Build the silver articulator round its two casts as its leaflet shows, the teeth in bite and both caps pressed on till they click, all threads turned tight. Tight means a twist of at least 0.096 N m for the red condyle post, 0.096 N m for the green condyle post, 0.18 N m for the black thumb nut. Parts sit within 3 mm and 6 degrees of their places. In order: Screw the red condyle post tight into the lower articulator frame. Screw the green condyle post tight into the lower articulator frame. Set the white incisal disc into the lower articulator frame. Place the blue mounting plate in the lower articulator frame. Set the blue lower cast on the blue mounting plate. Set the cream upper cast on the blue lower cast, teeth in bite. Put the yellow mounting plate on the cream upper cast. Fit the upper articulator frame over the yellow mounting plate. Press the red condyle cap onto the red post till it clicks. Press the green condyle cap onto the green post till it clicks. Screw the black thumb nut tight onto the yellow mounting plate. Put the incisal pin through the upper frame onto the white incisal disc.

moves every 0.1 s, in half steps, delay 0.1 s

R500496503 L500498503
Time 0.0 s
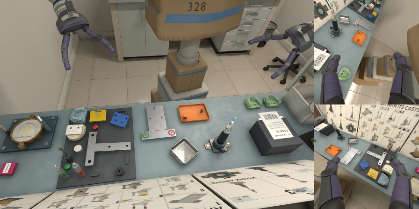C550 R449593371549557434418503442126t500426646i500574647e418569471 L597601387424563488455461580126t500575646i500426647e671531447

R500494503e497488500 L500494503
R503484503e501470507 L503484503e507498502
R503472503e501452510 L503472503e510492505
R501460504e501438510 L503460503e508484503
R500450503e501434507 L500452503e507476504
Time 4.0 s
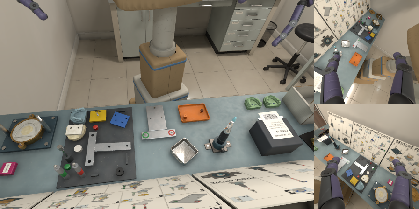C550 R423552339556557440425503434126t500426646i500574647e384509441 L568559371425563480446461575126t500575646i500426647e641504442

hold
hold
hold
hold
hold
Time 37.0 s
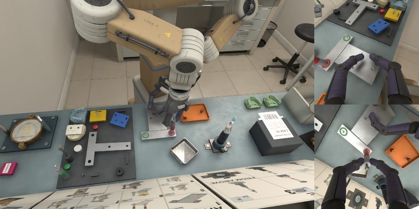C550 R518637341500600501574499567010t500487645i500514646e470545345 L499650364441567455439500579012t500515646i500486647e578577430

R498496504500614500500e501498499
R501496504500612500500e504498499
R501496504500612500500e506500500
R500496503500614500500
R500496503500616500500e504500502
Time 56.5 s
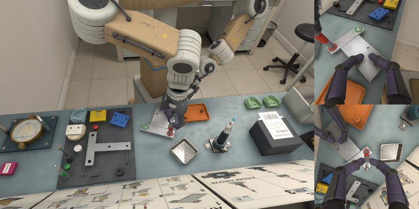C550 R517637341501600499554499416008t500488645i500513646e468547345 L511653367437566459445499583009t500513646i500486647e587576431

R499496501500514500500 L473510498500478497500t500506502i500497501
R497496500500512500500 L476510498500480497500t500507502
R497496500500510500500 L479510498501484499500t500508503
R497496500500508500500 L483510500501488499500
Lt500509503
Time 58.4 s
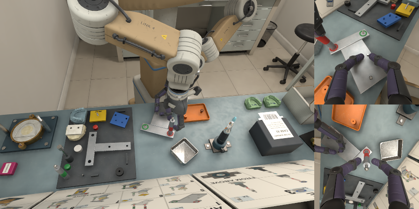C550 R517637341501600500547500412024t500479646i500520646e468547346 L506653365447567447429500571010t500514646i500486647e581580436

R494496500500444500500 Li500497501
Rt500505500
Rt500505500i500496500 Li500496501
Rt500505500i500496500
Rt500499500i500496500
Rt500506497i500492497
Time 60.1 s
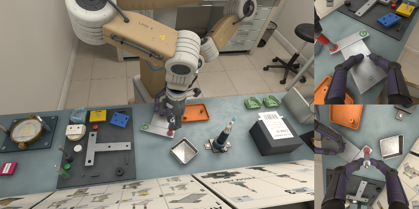C550 R516637341500600500538500408008t500488645i500512645e468547345 L506653365447567447429500571011t500514645i500486646e580580436

Rt500508497i500488496
Rt500499500i500501500 Lt500510504
Rt500497500i500503500
Rt500496500i500505500
Rt500493500i500507500 Li500496502
Rt500493500
Rt500496500i500504501
hold
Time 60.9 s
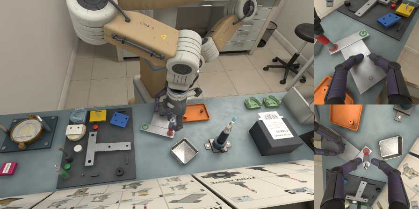C550 R517637341500600500538500408024t500479646i500519646e468547346 L506653365447567447429500571011t500514646i500486647e580580436

R496490501
R496480501
R494468500502500496500e488480487
R490460498502496493500t500498500i500503500e472470479
R473460492502486484500e441474476
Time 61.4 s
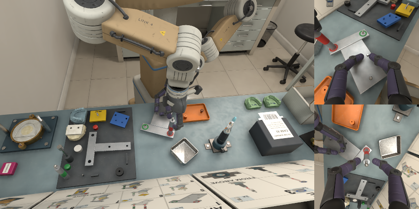C550 R516634341501600500538500408027t500478646i500521647e466545344 L506653365447566447429500571011t500514646i500486647e580580436

R454468486502472482500e411480479
R428472477498452483500i500501500
R409472471493434487500
R396468466489420494500
R392464465484414501500 Lt500510503
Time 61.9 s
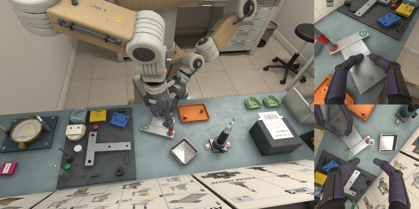C550 R503625336514599501566492425031t500476646i500524647e443538339 L506653365447567447429500571011t500514646i500486647e581580436

R389462462482412504500
R389466462484412504500
R389472456484412501500
R391478452483416497500
R390484447480418494500
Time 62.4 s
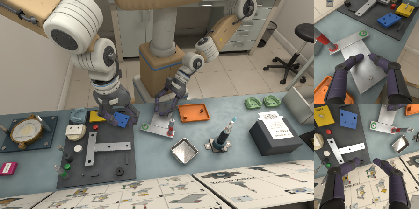C550 R475617325514599497599486495032t500476646i500524647e418528344 L506653365447567447429500571011t500514646i500486647e581580436

R388490443480418491500e430474542
R391496440482426495500
R398502439487440504500
R412518445497466517500
R429532449506490527500
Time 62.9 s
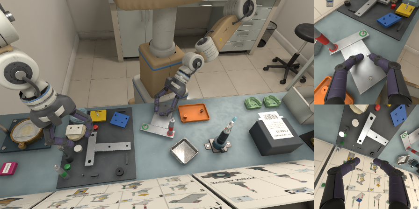C550 R447615310521598494580486558032t500476646i500524647e402523352 L506653365448567447429500570012t500514646i500486647e581580436

R447538459509506530500 Lt500509503i500497502
R464536468506512527500
R476528481504510518500
R486518491
R494506497 Lt500508503
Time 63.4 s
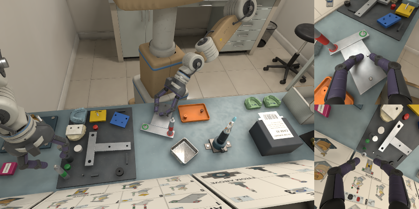C550 R433624300502600501582498557032t500476646i500524647e417527344 L506653365447567447429500571012t500515646i500486647e581580436

R499500501
hold
Lt500508503
hold
R501502501 Lt500507503
R501508501 Li500497501
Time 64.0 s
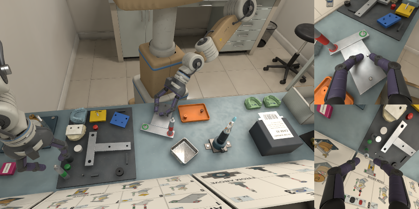C550 R432626299500600501582499557032t500476646i500524647e418528343 L506653365447567447429500571012t500514646i500486647e581580436

R500520503499500501500
R500530503
R501536501 Li500498501
R501536501
R501532504 Li500499501
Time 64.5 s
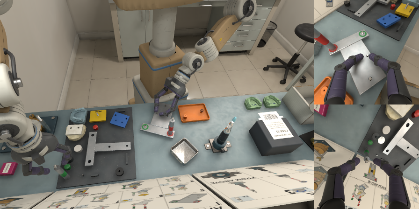C550 R432633299500600500582500557032t500476646i500524647e421532343 L506653365447567447429500571012t500514646i500485647e581580436

R500526503
R500516503
R501508501
hold
Li500500501
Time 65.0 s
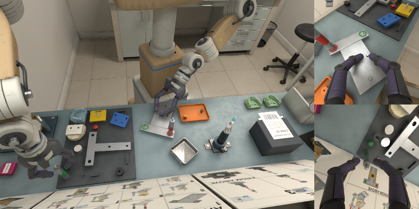C550 R432639299500600500582500557032t500476646i500524647e425537343 L506653365447567447429500571012t500514646i500485647e581580436

hold
Rt500504500i500495500
hold
Rt500504500i500495500
Rt500504500i500494500 Li500500501
Rt500504500i500495500 Lt500508502
Rt500504501i500494500
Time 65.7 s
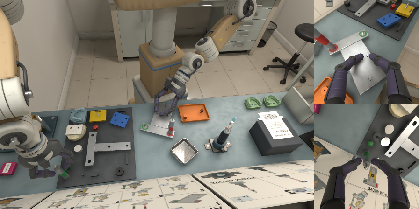C550 R432639299500600500582500557021t500481646i500518647e425537343 L506653365447567447429500571012t500514646i500485647e581580436

Rt500504501i500494500
Rt500505500i500494500 Li500500501
Rt500503499i500496499
Rt500507497i500489495 Lt500506503
Rt500512494i500482491
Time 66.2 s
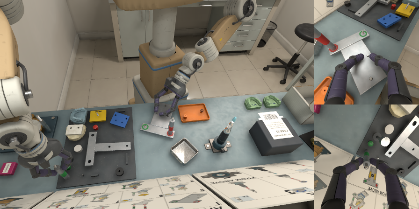C550 R432639299500600500582500557012t500485647i500514648e425537343 L506653365447567447429500570012t500515646i500486647e580580436

Rt500514494i500480490
Rt500514494i500480491
hold
R500494503 Li500499500
R500486503 Li500499500
R500476503 Lt500506502i500500499
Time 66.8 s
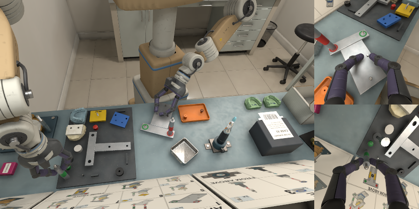C550 R432639299500600500582500557010t500486646i500512647e425537343 L506653365447567447429500571012t500514646i500486647e581580436

R500466503 Li500501500
R500464503
R500470503
R501482504 Lt500507503
hold
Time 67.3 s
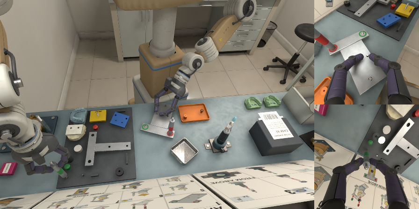C550 R432632299500600500582500557010t500486646i500512647e421532343 L506653365447567447429500571012t500514645i500485646e580580436

hold
hold
R504494507500494500500 Li500502501
R511492512500484500500
R522490520500464500500 Li500502500
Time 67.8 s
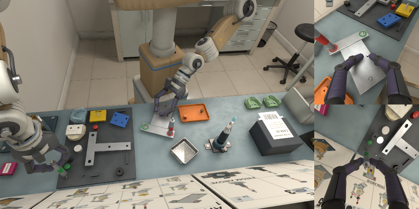C550 R433631299500600500580500560010t500486646i500512647e420532343 L506653365447567447429500571012t500514646i500485647e580580436

R533490529500444500500 Li500502500
R541492535500426500500e496480498
R547496541500416500500
R553496544500410500500
R551496545500408500500
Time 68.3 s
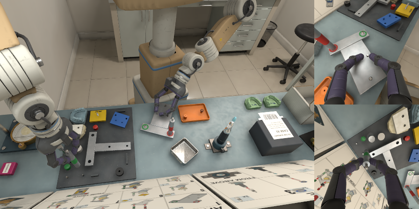C550 R443630307500600499533501594010t500486646i500512647e418528343 L506653365447567447429500571012t500514646i500486647e580580436

R553496544500408500500
R551498542500410500500
R551498542501410499500
R550498544503408500500
R553496544501408499500e533488485
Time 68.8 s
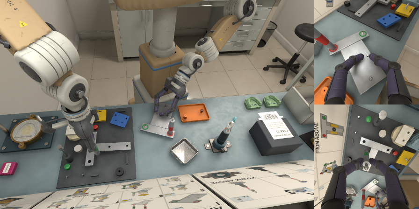C550 R456630318500600499453501588010t500486646i500512647e420526342 L506653365447567447429500571012t500514646i500486647e580580436

R550496544500410500500
R551496542500410500500
R550498544500410500500
R548498542501410499500e533502491
R548498542501410499500e534510492
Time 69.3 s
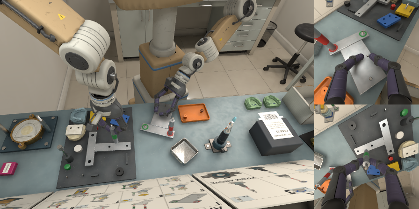C550 R469630329500600499403500525010t500486646i500512647e429524339 L506653365447567447429500571012t500514646i500486647e580580436

R550498541500410500500e541504491 Li500503499
R551496542500410500500
R551496542500410500500
R548498542501412499500
R547500541501414499500
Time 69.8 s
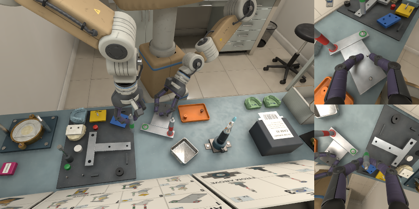C550 R483630339500600500416500446010t500486646i500512647e440524337 L506653365447566447429500571012t500514646i500486647e580580436

R544502538500422500500
R536508532499440499500
R526514525500458497500
R514514515501480499500 Lt500506502
R506510506
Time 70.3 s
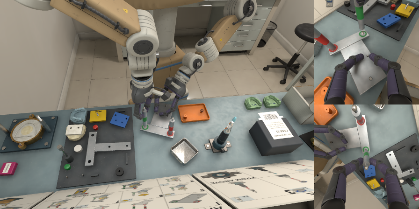C550 R492632347501600500457501410010t500486646i500512647e452525336 L506653365447566447429500571012t500514646i500486647e580580435

R501504504500500500500
hold
hold
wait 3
R497498500
R496498498 Lt500505503
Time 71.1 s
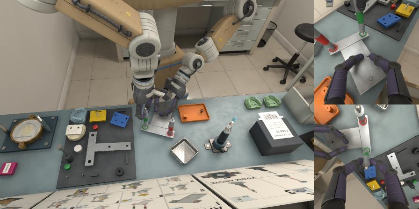C550 R493633348501600500457501410010t500486646i500512647e454527337 L506653365447566447429500571012t500514646i500486647e580580436

R497498500
hold
hold
R499498501499486501500
R499500501499470501500 Lt500507503
R499502501500456500500 Lt500508503i500502500
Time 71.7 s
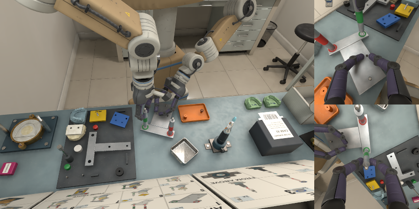C550 R492634347500600500460500408010t500486646i500512647e454526337 L506653365447566448429499571009t500513646i500487646e580580436

R499506501500452500500
R499508501499464501500
R501510501499482499500 Li500501500
R500508503
R497506503500500500500 Lt500508503
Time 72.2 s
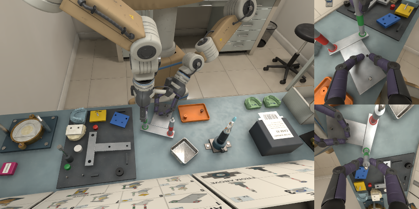C550 R493636347500600500491500400010t500486646i500512647e456527337 L506653365447566448429499571009t500513646i500487646e580580436

hold
Li500499500
Lt500509502
hold
R499502501500508500500
R499502501500546500500
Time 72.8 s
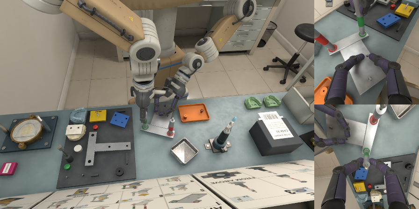C550 R492636347500600500492500400010t500486646i500512647e456527337 L506653365447566447429499571009t500514645i500488646e580580435

R499502501500588500500e493514501 Li500498501
R500500503500610500500 Lt500508503
R500500503500614500500 Li500497501
R499502501500616500500 Lt500508504
R499502501500618500500
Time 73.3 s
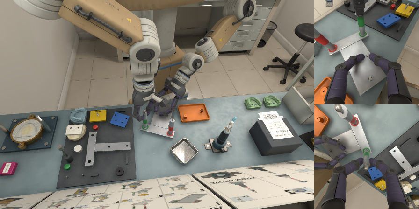C550 R492636348500600500430500429010t500486646i500512647e453530337 L506653365447566447429500571010t500514645i500488646e580580435

R500502503499614501500 Lt500509504i500497502
R499502501499614501500
R499500501500614500500 Li500497502
R499500501500618500500
R499502501500616500500e494518506 Li500496501
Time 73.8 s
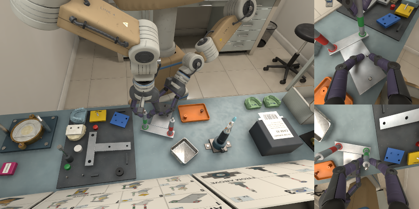C550 R492636348500600500403500523010t500486646i500512647e449536338 L506653365447566447429499571009t500513646i500487646e580580435

R499502501500614500500
R499502501500614500500 Li500495501
R499502501500616500500 Lt500510503
R499500501500616500500
R499502501501614501500
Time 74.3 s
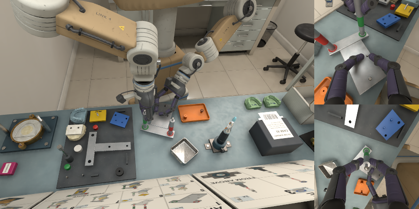C550 R493637348500600500470500595010t500486646i500512647e447541340 L506653365447566447429499571010t500513646i500487646e580580435

R499502501501616501500
R499500501500618500500 Li500495502
R499502501499616501500e497514506
R499502501500616500500e503500500
R499500501500614500500
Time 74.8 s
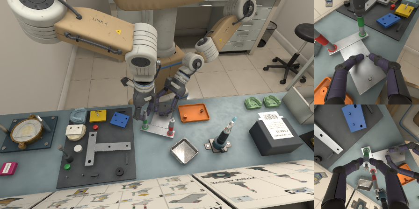C550 R493637347500600500566500576010t500486646i500512647e445545342 L506653365447566447429499571010t500513645i500487646e580580435

R499502501500616500500e501502501
R499502501500614500500e503500500 Lt500511503
R499500501500614500500
R497500503501618499500e500502500 Li500494502
R497502503501616499500 Lt500510504
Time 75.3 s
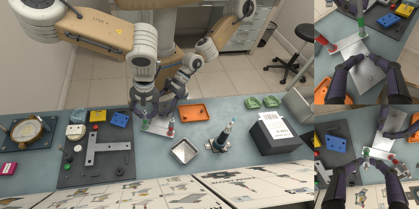C550 R493637347500600500599500485010t500486646i500512647e445545342 L506653365447566447429500571010t500514645i500487646e580580435

R499502501500616500500e500508503
R499502501500606500500t500510496i500485494
R499502501500572500500t500503499i500495498 Li500494503
Rt500499500i500501500
Rt500497500i500503500
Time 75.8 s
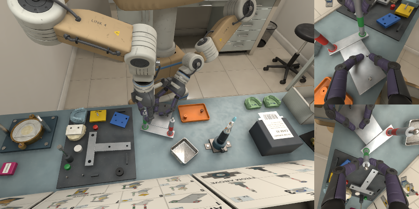C550 R492637347500600500550500413010t500485646i500512647e444547343 L506653365447566447429500571010t500513645i500486646e580580435

R500500503t500495500i500505500 Li500493502
Rt500494500i500507500 Lt500511503
Rt500497500
Ri500503500
R499496501500494500500
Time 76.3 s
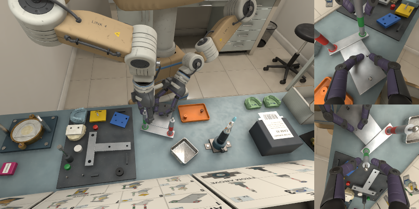C550 R493637347500600500548500412024t500479646i500519647e444547343 L506653365447566447429500571010t500514645i500487646e580580436

R500494503500456500500e510478490
R500492503500414500500 Li500492503
R500494503500390500500e510470488
R497496503500388500500
R499498501500386500500
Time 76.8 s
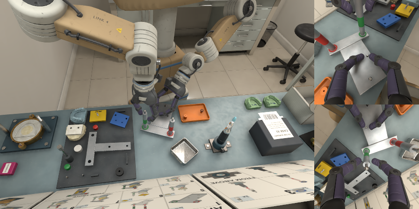C550 R493636347500600500584500446024t500479646i500520647e445543341 L506653365447566447429500571010t500514645i500487646e580580436

R499498501500390500500
R500498500500386500500 Lt500510504i500491503
R499498501500384500500
R500498503500386500500
R500496503500388500500
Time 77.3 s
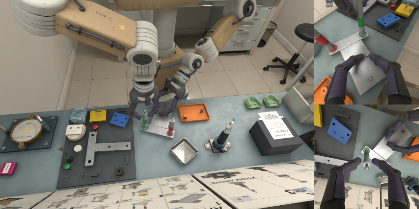C550 R492636347500600500590500544024t500479646i500520647e447539339 L506653365447566447429500571010t500513646i500487647e580580436

R499496501500386500500
R499498501500388500500e514480495
R499498501500388500500 Lt500511503
R499498501500386500500
R499498501500388500500
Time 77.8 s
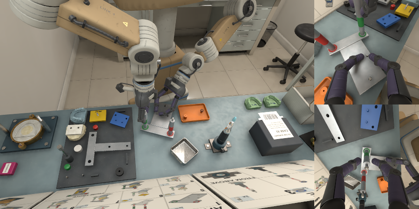C550 R492636347500600500509500600024t500479646i500520647e450534338 L506653365447566447429500571010t500513646i500486647e580580436

R499498501500386500500e518478496
R499498501500388500500 Li500490502
R500498503500386500500
R500498503500388500500e506498500 Li500490503
R499496501500388500500
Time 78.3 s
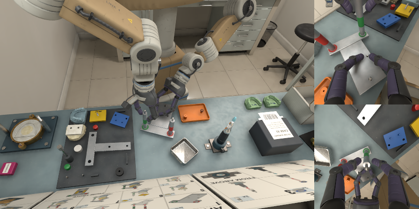C550 R492637347499600500420499561024t500479646i500520647e455529337 L506653365447566447429500571011t500514645i500485646e580580436

R499498501500388500500e497502500 Li500492503
R499498501501386499500
R497498503500386500500e496508501
R499496501499386499500
R499498501500388500500e497502500 Li500492503
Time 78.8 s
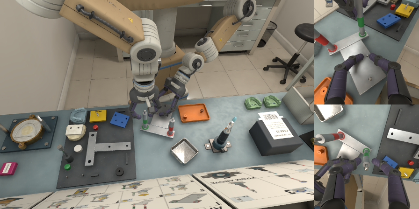C550 R493636347499600500407499464024t500479646i500520647e454529337 L506653365447566447429500571012t500514645i500485646e580580436

R500498500500388500500
R499498501500388500500
R500498503500394500500t500505500i500495500 Li500493503
R500498503500430500500
R499498501501472499500t500505500i500495500
